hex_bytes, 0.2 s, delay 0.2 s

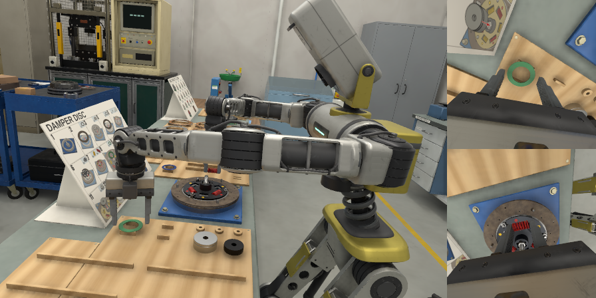R -6 375 965, 1 100 0, 100 -1 -6, 33. L -200 424 701, 0 100 0, 98 0 22, 68. Base. Camera 457, 2 30 95, 100 -8 0

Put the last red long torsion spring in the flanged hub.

7F17F384F800800800C8480080080080080080060F800800800
